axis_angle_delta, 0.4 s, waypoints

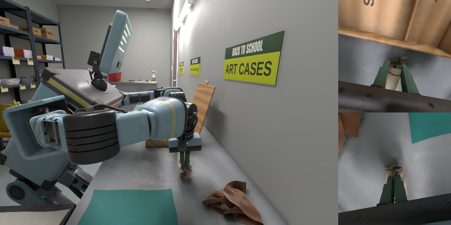R 540 -205 56, 6 9 -99, -99 -10 -6, 4. L 519 20 56, 6 -4 -100, 99 11 5, 26. Base. Camera 495 -791 398, -3 97 -23, 100 3 2

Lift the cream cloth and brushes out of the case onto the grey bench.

right position: -2.8 -0.2 -0.7; rotation: 0.48 0.52 0.71 0.7; gripper: 0.2
left position: -2.7 -0.3 -0.7; rotation: -0.85 0.48 -0.19 0.1; gripper: 1.6
base: 0.0 0.0 0.0
